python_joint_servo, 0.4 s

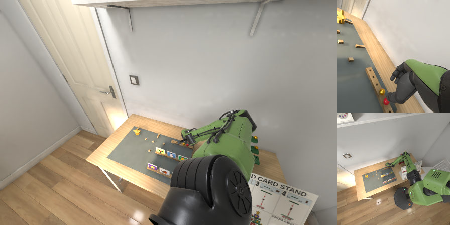R joints -50 72 90 -39 108, 258 -621 93, -2 -15 -99, 62 -78 11, 33, tips 15 23 125, 24 71 125, 6 71 126, -10 40 66. Torso joints 826. Base. Head -60 39. Camera 92 -75 813, 39 -68 -63, -87 -50 0
arm.servo_j([-0.872, 1.259, 1.576, -0.673, 1.892])
arm.gripper.move(0.033)
arm.move_thumb(0.015, 0.023, 0.125)
arm.move_index(0.024, 0.071, 0.125)
arm.move_middle(0.006, 0.071, 0.126)
arm.move_ring(-0.010, 0.040, 0.066)
torso.move(0.826)
base.move(0.000, 0.000, 0.000)
head.move(-1.053, 0.677)

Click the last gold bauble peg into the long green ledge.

arm.servo_j([-0.661, 1.036, 1.361, -0.466, 1.660])
arm.move_thumb(0.015, 0.022, 0.125)
arm.move_middle(0.006, 0.070, 0.126)
head.move(-1.051, 0.677)
